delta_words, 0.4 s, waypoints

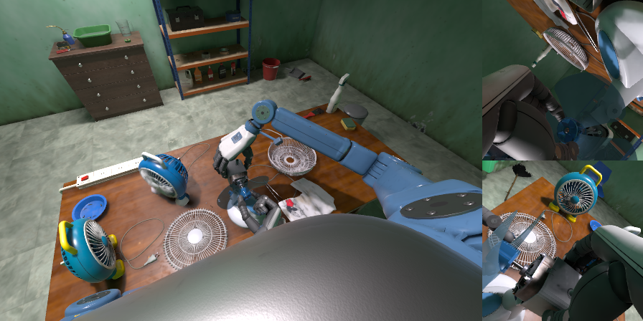R -22 667 505, 0 100 0, -92 0 -40, 69, tips 22 23 177, 29 114 178, 6 113 178, -17 109 173, -39 111 155. L 27 683 385, -53 -6 85, -81 -28 -52, 22, tips 21 -36 176, 21 -95 178, 9 -64 89, -14 -61 79, -31 -59 73. Camera 915, 0 77 64, 100 0 0

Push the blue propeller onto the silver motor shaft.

R right 1 tipaway 0 close 14t501530494i500481498m501489498r500496499l500500500 L left 1 away 4 tipaway 0 close 16t502487497i502513497m500500500r500500500l501500500
